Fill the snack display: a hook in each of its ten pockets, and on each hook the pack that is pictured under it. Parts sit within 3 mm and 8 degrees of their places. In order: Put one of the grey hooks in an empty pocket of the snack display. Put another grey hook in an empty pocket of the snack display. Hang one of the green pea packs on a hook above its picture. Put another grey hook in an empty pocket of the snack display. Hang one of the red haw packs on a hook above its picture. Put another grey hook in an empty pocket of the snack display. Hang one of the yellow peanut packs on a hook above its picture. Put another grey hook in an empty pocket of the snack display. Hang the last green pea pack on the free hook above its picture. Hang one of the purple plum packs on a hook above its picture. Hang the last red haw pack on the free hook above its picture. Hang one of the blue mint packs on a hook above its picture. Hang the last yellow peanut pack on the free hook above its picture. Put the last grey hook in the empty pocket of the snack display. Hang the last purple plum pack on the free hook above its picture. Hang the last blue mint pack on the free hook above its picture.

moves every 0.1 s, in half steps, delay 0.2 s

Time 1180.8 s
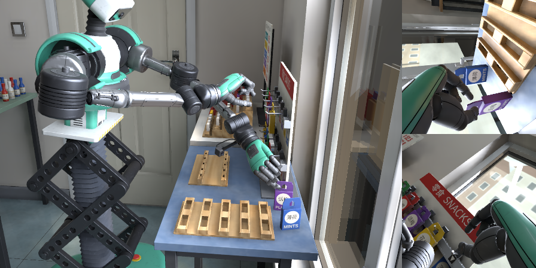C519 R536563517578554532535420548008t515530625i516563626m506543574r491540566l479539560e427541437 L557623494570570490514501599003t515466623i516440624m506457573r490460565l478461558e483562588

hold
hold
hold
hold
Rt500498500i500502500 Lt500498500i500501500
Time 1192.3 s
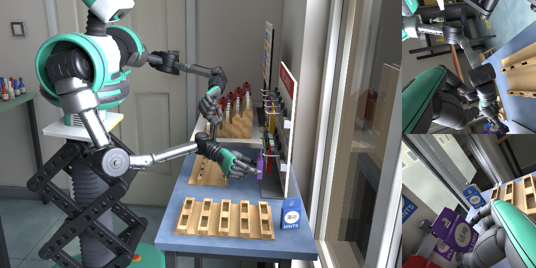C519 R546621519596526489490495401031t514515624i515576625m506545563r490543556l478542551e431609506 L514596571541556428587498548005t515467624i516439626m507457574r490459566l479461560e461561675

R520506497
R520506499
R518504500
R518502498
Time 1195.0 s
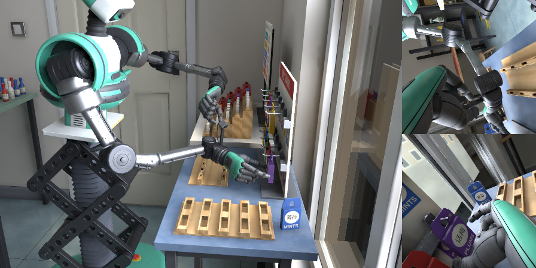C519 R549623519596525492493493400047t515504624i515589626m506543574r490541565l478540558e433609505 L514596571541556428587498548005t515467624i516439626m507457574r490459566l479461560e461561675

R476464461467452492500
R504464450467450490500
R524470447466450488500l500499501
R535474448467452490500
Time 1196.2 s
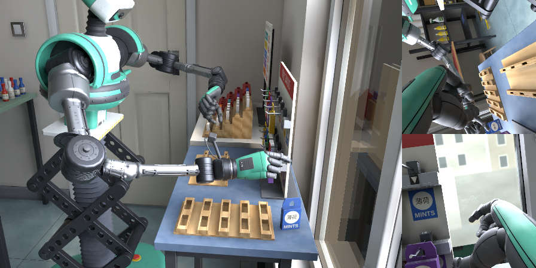C519 R557608494568551552572441464047t515504625i515589626m506543574r490541566l478539560e428584453 L514596571541556428587498548005t515467624i516439626m507457574r490459566l479461560e461561675

R521490452464472521500e519492503
R518496446462474528500e532472494
R515490445461478532500e543444483
R513498443459486541500
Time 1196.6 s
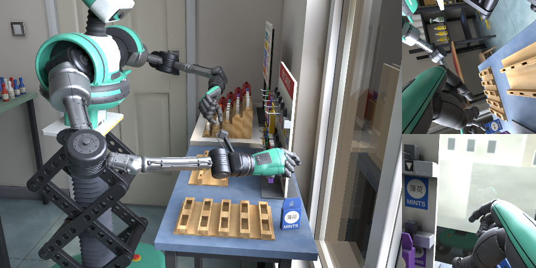C519 R560607485551570549584446490047t515504625i515589626m506543574r490541566l478539560e433580452 L514596571541556428587498548005t515467624i516439626m507457574r490459566l479461560e461561675

R512502439459490543500
R510512440460492545500
R508528449462492544500
R507540461463492542500
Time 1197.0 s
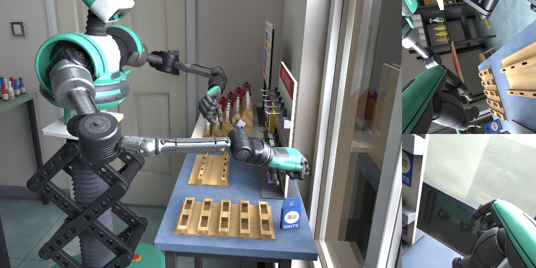C519 R561610471520594527597477510047t515504625i515589626m506543574r490541566l478539560e443569451 L514596571541556428587498548005t515467624i516439626m507457574r490459566l479461560e461561675

R504546476471494532500
R502542493479496522500
R500528500488498511500 L498498500498500500500
hold
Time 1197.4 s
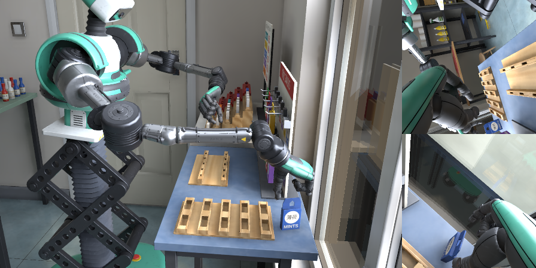C519 R561618466500599511599498515047t515504625i515589626m506543574r490541566l478539560e454565458 L514596571541556428587498548005t515467624i516439626m507457574r490459566l479461560e461561675

R500500500
hold
hold
R500506500
R501512498
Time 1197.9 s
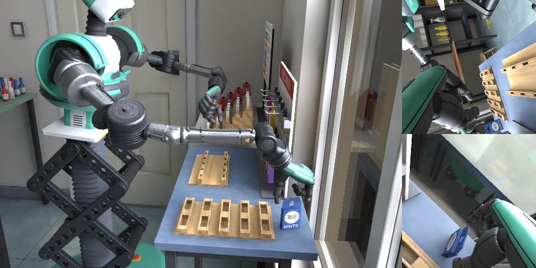C519 R561619466498600509599500516047t515504625i515589626m506543574r490541566l478539560e455566459 L514596571541556428587498549005t515467624i516439626m507457574r490459566l479461560e460561675

R501516496498500500500
R501516496
R500520500
R499522502
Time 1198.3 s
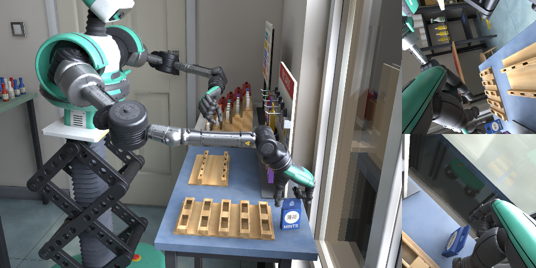C519 R562622466498600508599500516047t515504625i515589626m506543574r490541566l478539560e456566460 L514596571541556428587498549005t515467624i516439626m507457574r490459566l479461560e460561675

R499524502
R499522502
hold
R500504500 L500500500
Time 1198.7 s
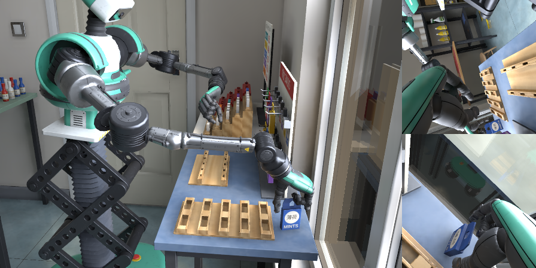C519 R561627466498600508599501516047t515504625i515589626m506543574r490541566l478539560e456568461 L514596571541556428587498549005t515467624i516439626m507457574r490459566l479461560e460561675

hold
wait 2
Rt500505500i500496500
Rt500510500i500490500
Rt500511500i500489500
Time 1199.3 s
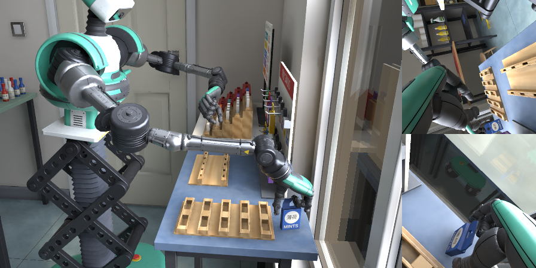C519 R561628466498600508599500516046t515505625i515589626m506543574r490541566l478539560e456568462 L514596571541556428587498549005t515467624i516439626m507457574r490459566l479461560e460561675

Rt500510500i500489500
Rt500501500i500498500r500500499
Rt500505499i500494499m500500498r500500498l501501498
Rt501511498i501488498m500500497r500500497
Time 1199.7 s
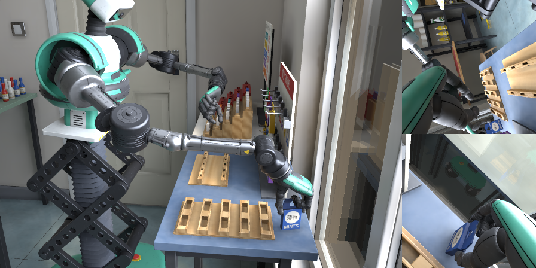C519 R561628466498600508599500516032t515514625i515579626m506543574r490541566l478539560e456568462 L514596571541556428587498549005t515467624i516439626m507457574r490459566l479461560e460561675

Rt501514498i501487498m500500497r500500497l501500497
R498488500500498500500t501516498i501485498m500500497r500500497l500500497
R498470500500494500500m500500497r500500497
R488450511500486500500i502485498m500500497r500500497l500500498
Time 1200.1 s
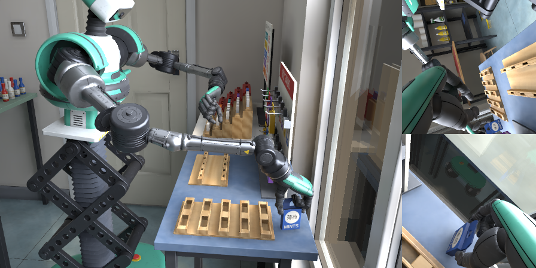C519 R561627466498600508599501516030t515516624i515577625m506544571r490541563l479539556e456568461 L514596571541556428587498549005t515467624i516439626m507457574r490459566l479461560e460561675

R469438532502474500500m500500497r500500497l501501498
R445444555502462500500e463486458
R428464569500456500500m500500497r500501497l500501498
R422486575500452502500
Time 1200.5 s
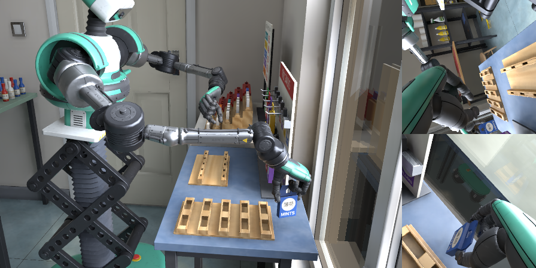C519 R556616472498600508595500532030t515516624i515577626m506544567r490541559l479540554e451566456 L514596571541556428587498548005t515467624i516439626m507457574r490459566l479461560e460561675

R421498579502448501500m500500497l500501498
R422504577502446501500m500501498r500501498
R422508577502448501500
R421508579502448501500
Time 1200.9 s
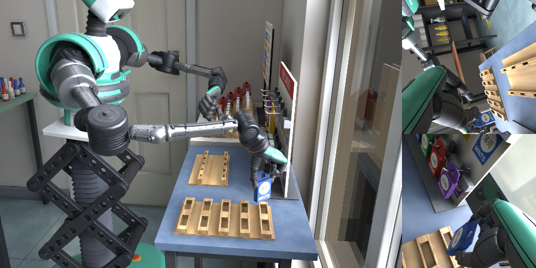C519 R540615487495600506578500562030t515516624i515577626m506544564r490542557l479541551e444567450 L514596571541556428587498548005t515467624i516439626m507457574r490459566l479461560e460561675

R419510580502448501500
R421512579502452501500
R424516574500456502500e491506498
R437518563500466502500
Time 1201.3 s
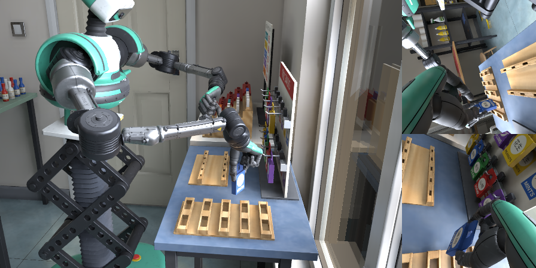C519 R525617503493600504552500585030t515516624i515577626m506545563r490542556l479542551e440569449 L514596571541556428587498548005t515467624i516439626m507457574r490459566l479461560e460561675

R455524544500476502500
R475522525502486501500
R490512509
hold
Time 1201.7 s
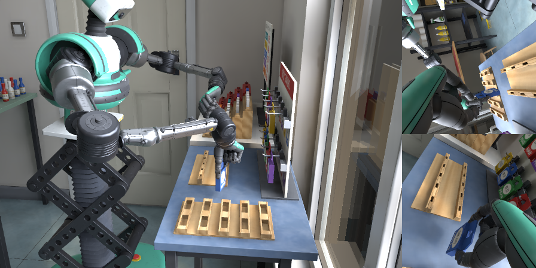C519 R515622512492600503536500593030t515516624i515577626m506545563r490542556l479542551e439570450 L514596571541556428587498549005t515467624i516439626m507457574r490459566l479461560e460561675

hold
R500500500
R500504500500500502500
R500510500500502502500
R500512500500502502500
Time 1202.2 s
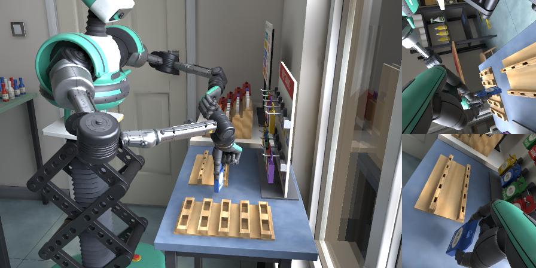C519 R515622512491600503535500594030t515516624i515577626m506545563r490542556l479542551e439571450 L514596571541556428587498549005t515467624i516439626m507457574r490459566l479461560e460561675

R500512500
R500510502500500502500
R500512502
R500512500
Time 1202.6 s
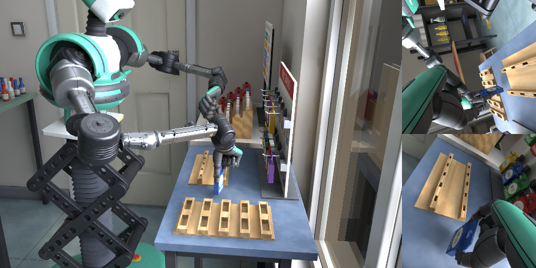C519 R515625512490599504536500593030t515516624i515577626m506545563r490542556l479542551e440572450 L514596571541556428587498549005t515467624i516439626m507457574r490459566l479461560e460561675

R500512498
R500510498
R500508500
hold
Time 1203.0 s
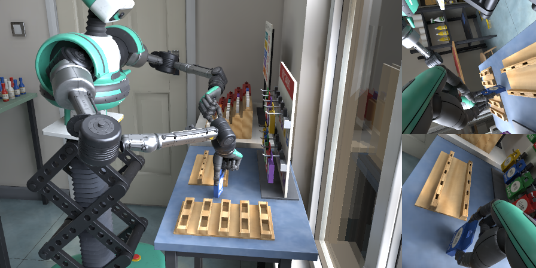C519 R515628512490599504536500593030t515516624i515577626m506545563r490542556l479542551e440572451 L514596571541556428587498549005t515467624i516439626m507457574r490459566l479461560e460561675

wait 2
R498500500t501508499i501492499
Rt500501500i500499500
Rt500499500i500501500
Rt500499500i500501500
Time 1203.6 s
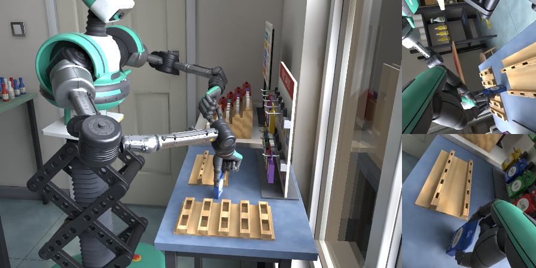C519 R515628513490599504536500593031t515515624i516578626m506545563r490542556l479542551e440573451 L514596571541556428587498549005t515467624i516439626m507457574r490459566l479461560e460561675

Rt500498500i500502500
Rt500498500i500502500
Rt500493500i500508500m500499504r500499502l500499502
Rt500491500i500509500m500499507r500498506l500498505
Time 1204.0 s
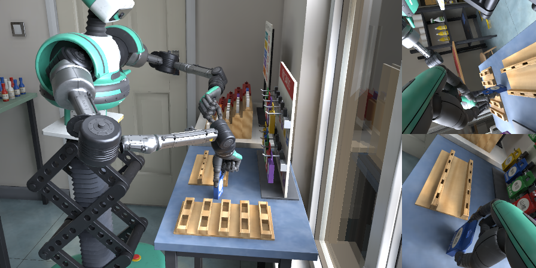C519 R515628513490599504536500593034t515513624i516580626m506545563r490542556l479542551e440573451 L514596571541556428587498549005t515467624i516439626m507457574r490459566l479461560e460561675

Rt500493500m500499507r500499506l500499504
Rm500500506l500499502
Rm500500504r500500502l500500502
Rm500500503r500500502
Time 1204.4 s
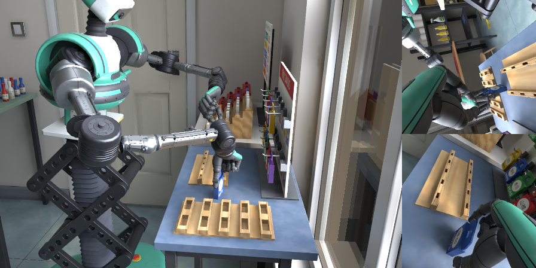C519 R515628513490599504536500593046t515505624i515589626m506543570r490540562l478540555e440573451 L514596571541556428587498549005t515467624i516439626m507457574r490459566l479461560e460561675

R502492500500502500500
R504476499502504500500r500500502l500500502
R503464495508512498500r500500502
R499468488517528494500
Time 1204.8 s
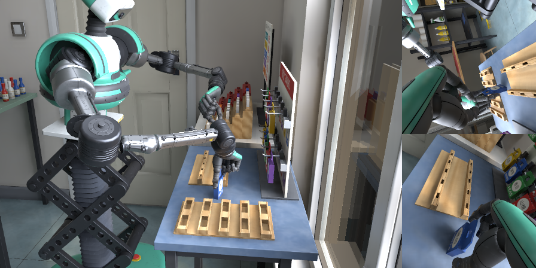C519 R515627513490599504537500593047t515504624i515589626m506543574r490540564l478540557e439572451 L514596571541556428587498549005t515467624i516439626m507457574r490459566l479461560e460561675

R494478483526542489500l501499501
R493484479530548488500
R492486477532548488500
R493488479532548488500
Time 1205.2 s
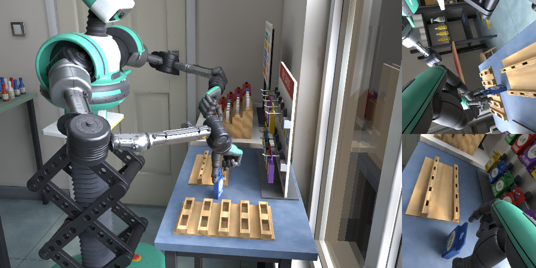C519 R515621511497598518555486582047t515504624i515589626m506543574r490540566l479539559e428570444 L514596571541556428587498548005t515467624i516439626m507457574r490459566l479461560e460561675

R493490479530548488500e438466474
R493492479531546490500e447464478
R491494480530546488500
R491494482532548488500
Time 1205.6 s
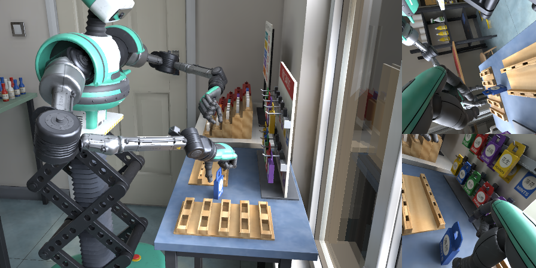C519 R514618507515592537576466555047t515504624i515589626m506543574r490540566l479539559e416563439 L514596571541556428587498548005t515467624i516439626m507457574r490459566l479461560e460561675

R492492483532548488500
R492494485530548488500
R490496486530548488500
R487498489530548488500
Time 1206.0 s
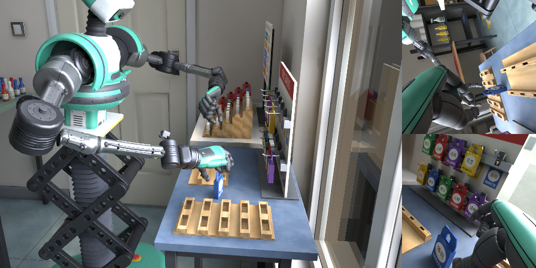C519 R513617504536580548585451519047t515504624i515589626m506543574r490540566l479539559e408559437 L514596571541556428587498548005t515467624i516439626m507457574r490459566l479461560e460561675

R484502494530548488500
R484508502530548488500e496532509
R486512510530548488500e498554519
R489512515530548488500
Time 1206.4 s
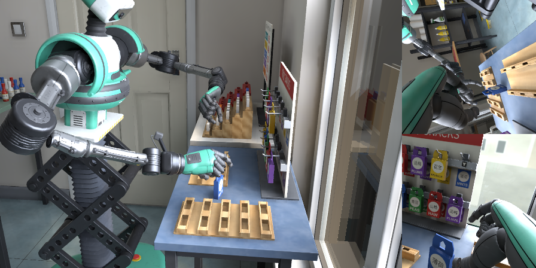C519 R512616502558566547580444480047t515504624i515589626m506543574r490540566l479539559e405562438 L514596571541556428587498548005t515467624i516439626m507457574r490459566l479461560e460561675

R490514517530548488500
R490516517530548488500
R490516517530548488500
R490514519530548488500
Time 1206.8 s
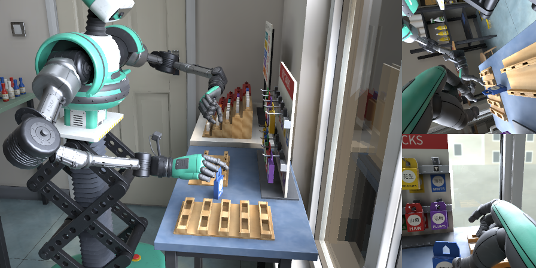C519 R510618504577551537563446444047t515504624i515589626m506543574r490540566l479539559e404577445 L514596571541556428587498549005t515467624i516439626m507457574r490459566l479461560e460561675

R493514520530548488500
R493514522530548488500
R495514522530548488500
R495512522528548489500
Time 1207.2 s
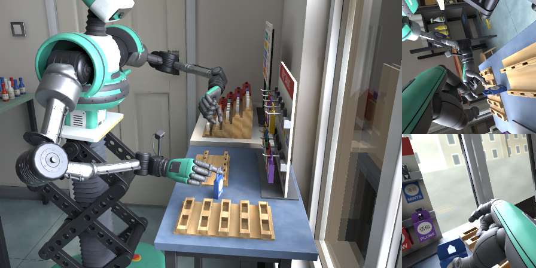C519 R508620507591538519535457417047t515504624i515589626m506543574r490540566l479539559e403596460 L514596571541556428587498549005t515467624i516439626m507457574r490459566l479461560e460561675

R495512522528548489500e514560598
R493514522530548488500e518550599
R496514524530546488500
R496514524530546488500
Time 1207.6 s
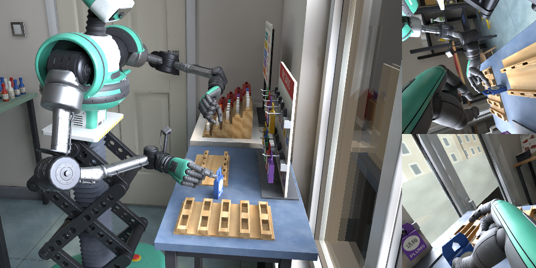C519 R507623510596529494502475403047t515504624i515589626m506543574r490540566l479539559e405608480 L514596571541556428587498549005t515467624i516439626m507457574r490459566l479461560e460561675

R496514526526542489500e515524603
R496514524521534493500e508516591
R495514520514522497500e500508568
R497508511508510498500
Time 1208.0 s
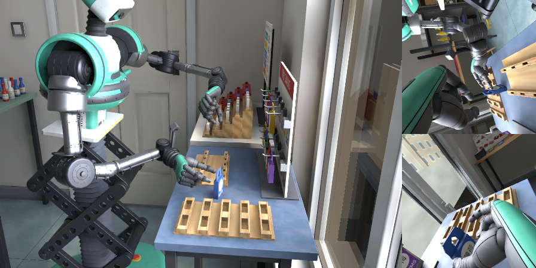C519 R506626514593524471471495404047t515504624i515589626m506543574r490540566l479539559e408613500 L514596571541556428587498549005t515467624i516439626m507457574r490459566l479461560e460561675

hold
hold
R508504498500498500500
R516508496498496500500
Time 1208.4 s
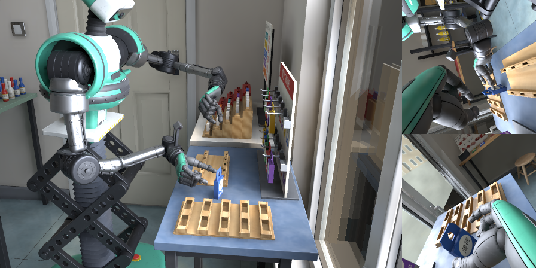C519 R506627516591525466464500407047t515504624i515589626m506543574r490540566l479539559e408614504 L514596571541556428587498549005t515467624i516439626m507457574r490459566l479461560e460561675

R521508495
R521506493
R523506492
R521506493
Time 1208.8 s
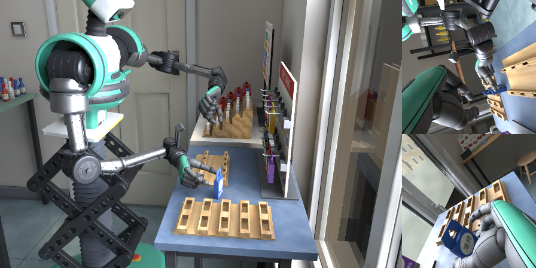C519 R509629515591524467466499406047t515504624i515589626m506543574r490540566l479539559e410614504 L514596571541556428587498549005t515467624i516439626m507457574r490459566l479461560e460561675

R513502495
hold
hold
R500500500
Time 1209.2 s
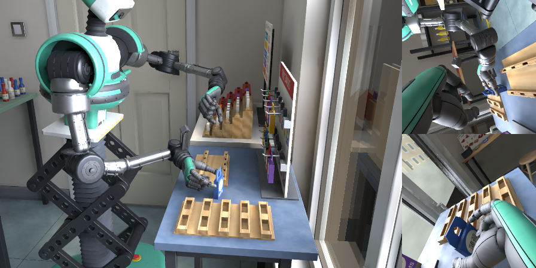C519 R512629514591524467466499406047t515504624i515589626m506543574r490540566l479539559e412613504 L514596571541556428587498549005t515467624i516439626m507457574r490459566l479461560e460561675

hold
Rt500505500i499495500
Rt500511500i499490500
Rt500512500i500489500
Rt500511500i500489500
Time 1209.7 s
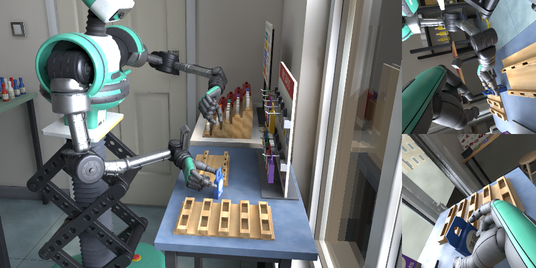C519 R512630514591525467466499406036t515511624i515582626m506543574r490540566l479539559e412613504 L514596571541556428587498549005t515467624i516439626m507457574r490459566l479461560e460561675

Rt500501500i500497500
Rt501506499i501493499m500500498r500500498l500501499
Rt501512498i502488498m500500497r500500497l500500497
Rt501514498i502487498m500500497l501500497
R500490500t500516498i501485498m500500497r500500497l501500497
